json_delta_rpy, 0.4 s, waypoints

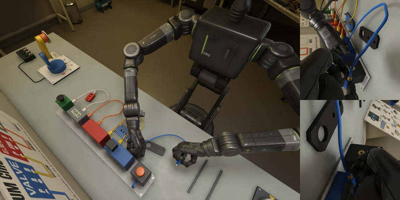R 665 -53 44, 74 0 -67, 0 100 0, 2, tips 19 36 106, 19 61 108, 6 45 62, -10 43 55, -22 42 51. L 569 140 105, 71 0 -70, 0 100 0, 2, tips 18 -35 106, 18 -60 108, 7 -45 63, -10 -43 56, -22 -42 51. Base. Camera 758 146 796, -44 -37 -82, -63 77 -1

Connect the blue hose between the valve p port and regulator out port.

{"right": {"position": {"x": -1.8, "y": -0.3, "z": -2.3}, "rotation": {"roll": 0.1, "pitch": -0.3, "yaw": -0.5}, "grip": 0.00, "thumb": {"thumb_x": 1.6, "thumb_y": 21.3, "thumb_z": -13.7}, "index": {"index_x": 4.8, "index_y": -23.2, "index_z": -17.0}, "middle": {"middle_x": 0.0, "middle_y": 0.0, "middle_z": 0.6}, "ring": {"ring_x": -0.1, "ring_y": 0.1, "ring_z": -0.3}, "little": {"little_x": 0.4, "little_y": 0.0, "little_z": 0.3}}, "left": {"position": {"x": 2.0, "y": -0.5, "z": -1.1}, "rotation": {"roll": 0.1, "pitch": 0.1, "yaw": 0.0}, "grip": 0.00, "thumb": {"thumb_x": 0.9, "thumb_y": -11.9, "thumb_z": -6.9}, "index": {"index_x": 1.7, "index_y": 9.9, "index_z": -5.1}, "middle": {"middle_x": 0.0, "middle_y": 0.0, "middle_z": 0.1}, "ring": {"ring_x": -0.7, "ring_y": -0.6, "ring_z": -0.4}, "little": {"little_x": 0.7, "little_y": -0.2, "little_z": -0.4}}, "base": {"forward": 0.1, "left": 0.1, "turn_left": 0.0}}
